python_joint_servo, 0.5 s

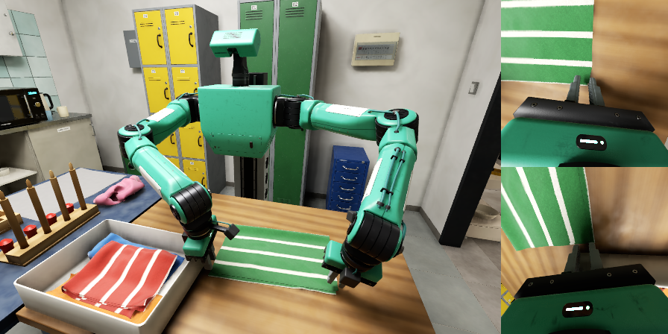R joints 83 -2 -96 57 -81 85 -37, 634 95 40, -21 4 -98, 98 8 -21, 18. L joints 94 51 -115 72 115 -85 -169, 606 422 38, -33 -18 -93, 4 98 -20, 18. Torso joints 594. Base. Camera 1081 338 516, -89 -25 -38, -27 96 0
right.servo_j([1.454, -0.029, -1.684, 0.988, -1.406, 1.486, -0.645])
right.gripper.move(0.018)
left.servo_j([1.635, 0.893, -2.013, 1.262, 2.012, -1.480, -2.951])
left.gripper.move(0.018)
torso.move(0.594)
base.move(0.000, 0.000, 0.000)

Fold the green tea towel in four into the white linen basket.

right.servo_j([1.479, -0.025, -1.671, 0.997, -1.392, 1.509, -0.630])
left.servo_j([1.677, 0.901, -2.033, 1.269, 2.025, -1.495, -2.936])
